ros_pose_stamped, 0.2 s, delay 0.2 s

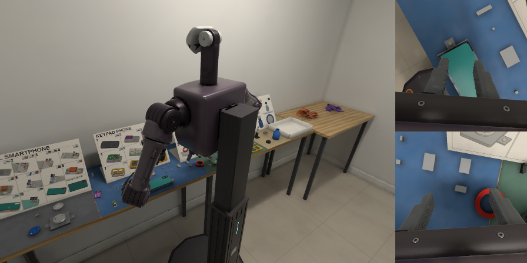R 305 -188 885, 41 0 -91, 1 -100 0, 75. L 333 125 946, 30 28 -91, 68 -73 0, 34. Base. Camera -496 679 1667, 59 -67 -45, -74 -67 2
right_pose: {position: {x: 0.3047, y: -0.1881, z: 0.8854}, orientation: {x: -0.978, y: -0.006, z: -0.208, w: 0.001}}
right_gripper: {position: 0.0752}
left_pose: {position: {x: 0.3327, y: 0.1251, z: 0.9460}, orientation: {x: -0.910, y: -0.356, z: -0.196, w: 0.077}}
left_gripper: {position: 0.0336}
base: {forward: 0.0000, left: 0.0000, turn_left: 0.000}

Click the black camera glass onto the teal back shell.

right_pose: {position: {x: 0.3047, y: -0.1885, z: 0.8853}, orientation: {x: -0.978, y: -0.006, z: -0.208, w: 0.000}}
left_pose: {position: {x: 0.3320, y: 0.1669, z: 0.9634}, orientation: {x: -0.929, y: -0.301, z: -0.202, w: 0.066}}
